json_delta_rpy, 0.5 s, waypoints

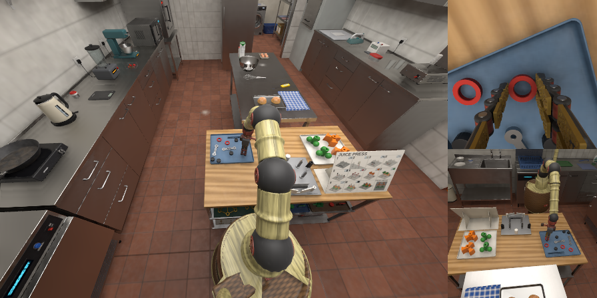R 649 -300 846, 1 0 -100, -74 67 -1, 40. Base. Camera 50 155 1792, 57 -26 -78, -42 -91 0

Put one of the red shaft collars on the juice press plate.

{"arm": {"position": {"x": 0.1, "y": -1.1, "z": 29.1}, "rotation": {"roll": -0.1, "pitch": 0.1, "yaw": 0.5}, "grip": 0.23}, "base": {"forward": 0.3, "left": 0.4, "turn_left": 0.0}}
